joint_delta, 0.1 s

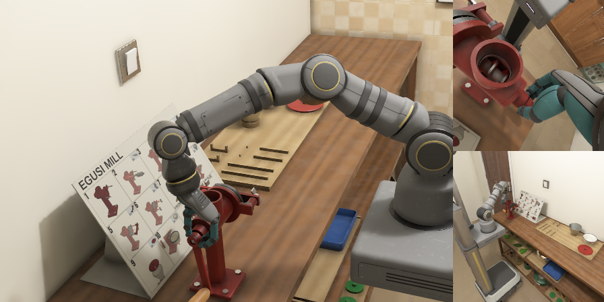R joints -12 52 40 63 -19 85 -133, 463 276 179, 37 0 -93, -93 2 -37, 17, tips 11 26 103, 16 53 105, 3 58 105. Torso joints 582. Base. Camera -55 1159 909, 39 -79 -47, -91 -40 -8

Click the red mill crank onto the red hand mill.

R496504499493498504501485t505524490i501486495m501490497 B500500500
